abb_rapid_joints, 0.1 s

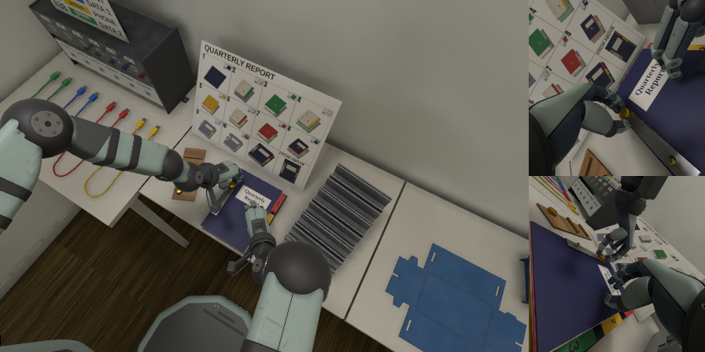R joints 88 -10 0 89 -46 52 -52, 496 11 45, 35 29 -89, 69 56 46, 16, tips 13 26 104, 20 55 106, 5 55 105, -8 33 56. L joints 94 17 35 87 15 23 -38, 550 112 46, -1 0 -100, -96 27 1, 20, tips 13 -23 104, 20 -56 105, 5 -56 105, -9 -34 55. Torso joints 786. Base. Camera 307 -150 841, 36 22 -91, 48 -88 -2
T_ROB_R: MoveAbsJ [88.2,-10.3,-0.4,89.1,-45.9,52.5,-52.1], vmax, fine, tool0;
T_ROB_R: g_MoveTo 16.4;
T_ROB_R: Set_thumb [12.8,25.8,103.8];
T_ROB_R: Set_index [20.1,54.8,105.6];
T_ROB_R: Set_middle [5.1,54.7,105.3];
T_ROB_R: Set_ring [-8.3,33.4,55.7];
T_ROB_L: MoveAbsJ [93.9,17.2,35.4,87.1,14.8,23.4,-38.1], vmax, fine, tool0;
T_ROB_L: g_MoveTo 20.4;
T_ROB_L: Set_thumb [12.8,-22.5,104.2];
T_ROB_L: Set_index [20.3,-55.5,105.2];
T_ROB_L: Set_middle [5.3,-55.6,105.3];
T_ROB_L: Set_ring [-8.7,-33.7,55.3];
Set_torso [785.6];
Set_base [0.0,0.0,0.0];

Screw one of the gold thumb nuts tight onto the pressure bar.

T_ROB_R: MoveAbsJ [86.7,-10.3,-0.7,87.5,-45.4,52.1,-52.1], vmax, fine, tool0;
T_ROB_R: g_MoveTo 41.8;
T_ROB_R: Set_thumb [10.6,0.2,105.2];
T_ROB_R: Set_index [20.1,54.9,105.3];
T_ROB_R: Set_middle [5.1,54.8,105.3];
T_ROB_R: Set_ring [-8.3,33.4,55.4];
T_ROB_L: MoveAbsJ [93.8,17.1,35.2,86.7,14.3,22.9,-38.7], vmax, fine, tool0;
T_ROB_L: g_MoveTo 14.2;
T_ROB_L: Set_thumb [12.7,-23.8,104.2];
T_ROB_L: Set_index [20.3,-50.7,105.2];
T_ROB_L: Set_middle [5.3,-50.5,105.3];
T_ROB_L: Set_ring [-8.7,-33.7,55.4];
Set_base [0.2,0.2,0.0];
